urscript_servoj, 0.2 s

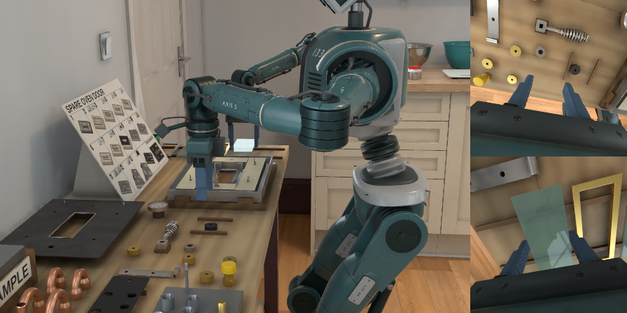R joints 88 86 -105 123 -100 75 -47, 332 -373 38, 1 0 -100, 100 -8 1, 69. L joints 77 77 -74 120 89 -94 38, 373 336 128, 0 0 -100, -8 -100 0, 53. Torso joints 395. Base. Camera 213 1561 558, 7 -96 -28, -100 -7 -2
servoj([1.5331, 1.5022, -1.8330, 2.1478, -1.7471, 1.3139, -0.8237]) # right
rq_move(94) # right
servoj([1.3364, 1.3372, -1.2903, 2.0924, 1.5503, -1.6366, 0.6708]) # left
rq_move(132) # left
set_torso([0.395])
set_base([0.000, 0.000, 0.0000])

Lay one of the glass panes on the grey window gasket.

servoj([1.6388, 1.4042, -1.8644, 2.2138, -1.7059, 1.3778, -0.6720]) # right
rq_move(117) # right
servoj([1.3402, 1.3375, -1.2940, 2.0911, 1.5515, -1.6360, 0.6695]) # left
